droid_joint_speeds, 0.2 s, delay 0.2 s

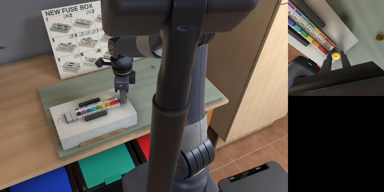R joints -14 18 104 0 59 -53, 403 84 99, 0 -1 -100, 92 -38 0, 29. Torso joints 523. Camera -290 292 806, 66 -28 -70, -36 -93 3

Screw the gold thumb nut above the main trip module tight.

[-0.01, 0.01, 0.00, 0.00, -0.01, 0.01, 0.90, 0.000]
